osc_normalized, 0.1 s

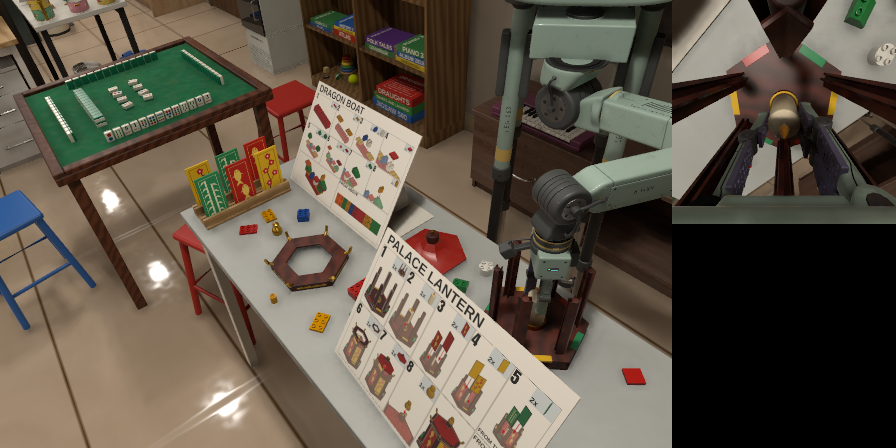R 700 2 103, 0 0 -100, -97 -23 0, 36. Base. Camera 1419 -41 891, -68 -35 -65, -37 92 -11

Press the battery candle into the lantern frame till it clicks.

[0.000, 0.000, -0.020, 0.000, 0.000, 0.000, 0.98, 0.000, 0.000, 0.000]
